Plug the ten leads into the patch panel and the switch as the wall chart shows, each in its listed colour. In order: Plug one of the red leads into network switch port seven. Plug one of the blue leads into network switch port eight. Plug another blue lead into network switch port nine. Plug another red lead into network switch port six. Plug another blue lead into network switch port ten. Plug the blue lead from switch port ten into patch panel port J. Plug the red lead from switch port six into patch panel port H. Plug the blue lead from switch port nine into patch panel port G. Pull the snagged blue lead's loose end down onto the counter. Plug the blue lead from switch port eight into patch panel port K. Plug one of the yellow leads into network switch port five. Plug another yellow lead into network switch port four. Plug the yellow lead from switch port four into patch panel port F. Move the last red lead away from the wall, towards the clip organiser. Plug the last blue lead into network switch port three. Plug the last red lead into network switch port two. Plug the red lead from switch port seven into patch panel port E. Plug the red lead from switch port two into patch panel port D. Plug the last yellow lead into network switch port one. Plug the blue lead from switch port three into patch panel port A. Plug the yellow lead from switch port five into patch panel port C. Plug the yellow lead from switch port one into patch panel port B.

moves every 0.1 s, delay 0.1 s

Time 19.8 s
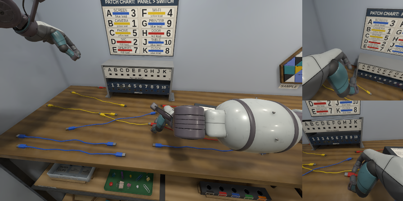C535 R502602350450583522540500591002t525540633i527570636m509554580e634562297 L419539386549584523542500409018t524468633i526415635m508445593e341521255 E495534

R452467490500517499500t501507497i502492496m500502499e423491554
R450469490500517499500t501509497e418472551
R450469490500518499500t501510496i502491495e414449546
R450469490500518498500e413434538
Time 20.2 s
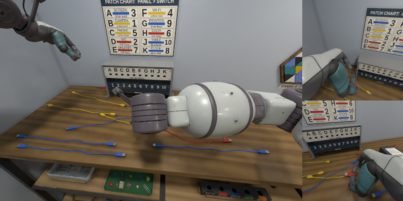C535 R483589346456583533561501580002t525540633i528570636m509556579e607557317 L419540386549584523542500409018t524468633i526415635m508445593e341521255 E495534

R450469490500518498500e413430527
R451469491500518498500e416429516 L500500500
R454469493500519499500e419431505
R461472497499520499500e429436496
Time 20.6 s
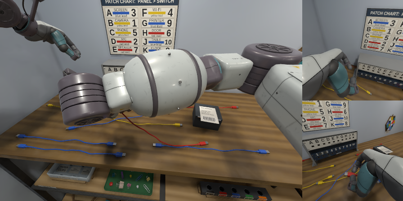C535 R464576343466584543579500562002t525540633i528570636m509556579e573530329 L419539386549584523542500409018t524468633i526415635m508445593e342520255 E495534

R470475504499520499500e443442490
R483481512499519499500e458455488
R496487520499519499500e474466489
R510492529500519500500e487469489
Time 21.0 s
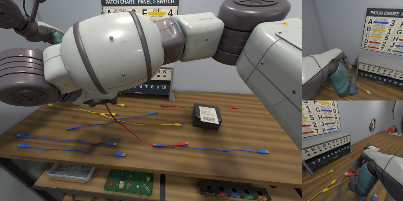C535 R454568346480584550593500538002t525540633i528570636m509556579e549508326 L419539386549584523542500409018t524468633i526415635m508445593e342521255 E495534

R523497535500519500500e496466487
R531500539500519500500e501463485
R534501540500518500500e506478491
R535502541500517500500e510496499
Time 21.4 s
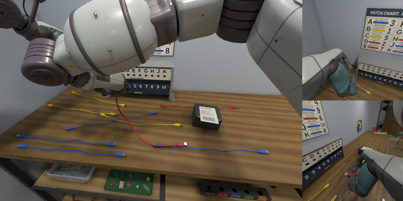C535 R464567360494584553599500511002t525540633i528570636m509556579e545494321 L419539386549584523542500409018t524468633i526415635m508445593e341521255 E495534

R536506542499517500500
R535509543499517500500t501506498i501493497m500500499e504504502
R534512542500517499500t500503499i500496498e499501500
R529517539501514499500t500504498i500495497e497508503
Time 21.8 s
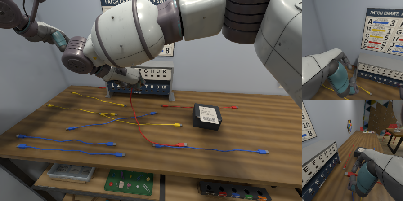C535 R479570377507585552599500487002t525540633i528570636m509556578e549495321 L419540386549584523542500409018t524468633i526415635m508445593e341521255 E495534

R525528536501512500500t501506498i501494497e498520508
R518539532500508500500t501507497i501493496
R510547526t501508497i502492496
R504547524t501509496i502491495
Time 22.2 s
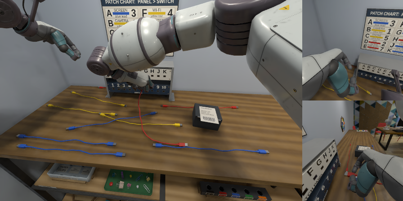C535 R489582392515585550596499472003t525540633i527570636m509556578e547501324 L419539386549584523542500409018t524468633i526415635m508445593e341521255 E495534

R502540526
R502529526t501511496i502490495
R502517524
R501509517
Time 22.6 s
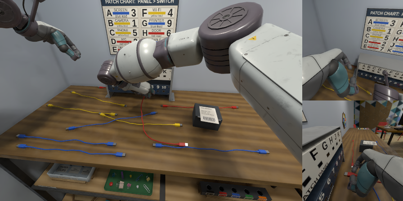C535 R490596402515585550596499472002t526540633i528570636m509556578e544513327 L419539386549584523542500409018t524468633i526415635m508445593e341521255 E495534

hold
R498501501501500500500
R499499499501500500500t500507497i500492496
Rt500504498i499494497
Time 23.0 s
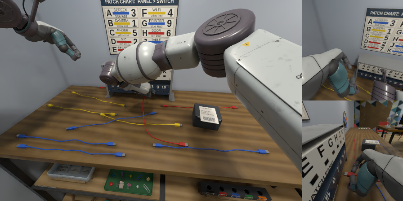C535 R490598405516585550596499472002t526541633i529570636m509556578e542516328 L419539386549584523542500409018t524468633i526415635m508445593e341521255 E495534

hold
hold
R500501504500499500500
R501501507499498500500
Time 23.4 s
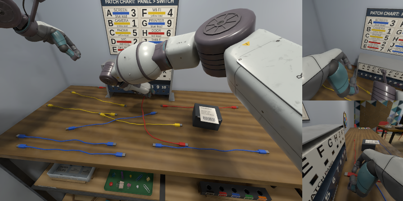C535 R490598406515585551596499472003t525540633i527570636m509556578e542516328 L419539386549584523542500409018t524468633i526415635m508445593e341521255 E495534

R501501509
R502500508499498500500
R501500505
hold
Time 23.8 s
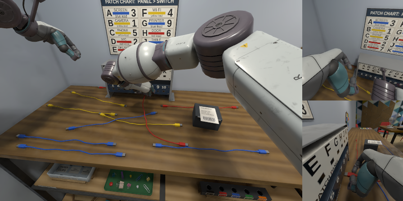C535 R491598409514586550597499475003t525540633i527570636m509556578e542516328 L419539386549584523542500409018t524468633i526415635m508445593e341521255 E495534

R500500500501500500500
hold
R500500500
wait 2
R500499502t501508497i501492496m500500502
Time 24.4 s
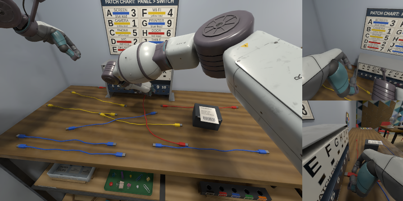C535 R491598409514585551597499475003t525540633i527570636m509556578e542516328 L419539386549584523542500409018t524468633i526415635m508445593e341521255 E495534

R501499504500499499500t501511496i502490495
R501499506m500500501
R501500506i502489494
R500500505m500500499
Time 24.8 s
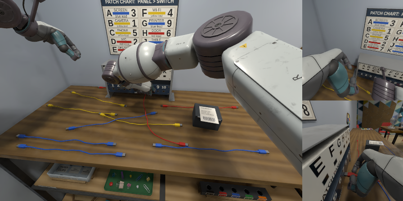C535 R491597411514585551597498476002t525540633i527570636m509556580e541516328 L419539386549584523542500409018t524468633i526415635m508445593e341521255 E495534

hold
Rt502513495i503487493
Rt502515493i503485491
Rt502517492i503483490
